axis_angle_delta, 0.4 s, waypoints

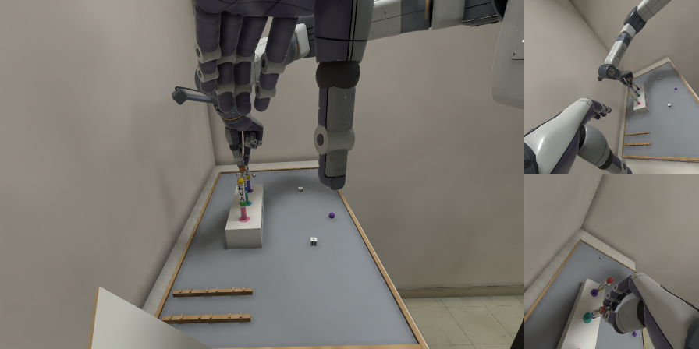R 564 -261 189, 1 0 -100, -24 -97 0, 3, tips 15 37 124, 24 55 125, 7 55 125, -10 43 56, -22 42 51. L 480 152 363, 11 -23 -97, -40 88 -26, 96, tips 15 12 123, 21 -106 124, 4 -106 125, -13 -107 122, -28 -104 102. Base. Camera 493 349 408, 3 -92 -39, -100 -1 -7

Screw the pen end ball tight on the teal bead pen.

right position: -0.1 0.0 0.0; rotation: 0.47 0.87 -0.13 0.2; gripper: 0.0; thumb: 0.2 0.9 -0.2; index: -0.2 -0.6 -0.2; middle: -0.1 -0.4 -0.2; ring: 0.0 0.0 0.0; little: 0.0 0.0 0.0
left position: -0.1 -0.1 0.1; rotation: -0.24 -0.97 -0.06 0.1
base: 0.0 0.0 0.0
